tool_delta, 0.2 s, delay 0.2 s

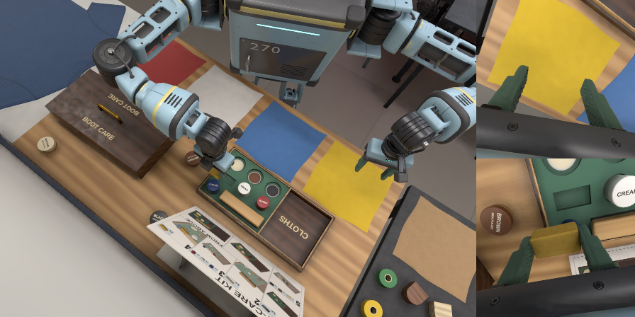R -24 855 357, 0 100 0, 81 0 -59, 55. L 439 788 331, -2 100 -8, -95 1 32, 67. Base. Camera 969, 5 91 42, 100 -6 0

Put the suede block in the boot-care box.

R528534543499501501498 L500500500500500500500 B500500500
